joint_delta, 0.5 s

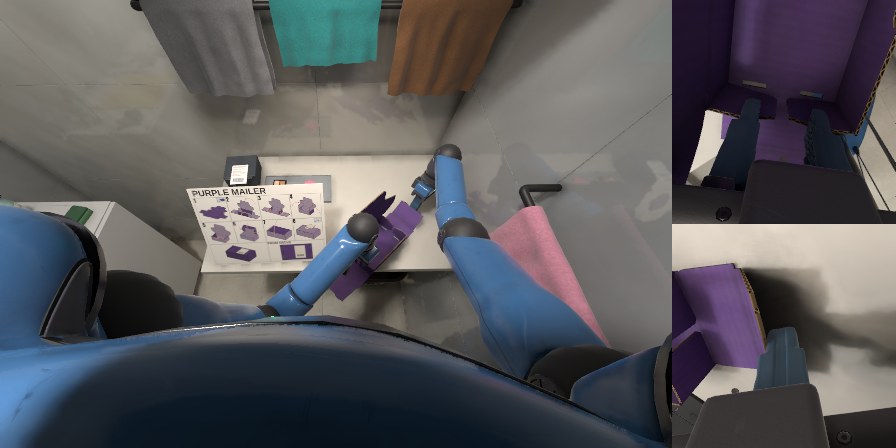R joints 3 43 41 11 -101 -55, 602 -196 42, -28 20 -94, 75 -56 -34, 0. L joints -39 3 110 0 -109 3, 376 -25 68, 6 -5 -100, -59 -81 1, 36. Torso joints 754. Base. Camera 90 10 802, 47 7 -88, 15 -99 0

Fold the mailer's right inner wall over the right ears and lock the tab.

R515516471558506497540 L502499472500522498502 T499 B500500500
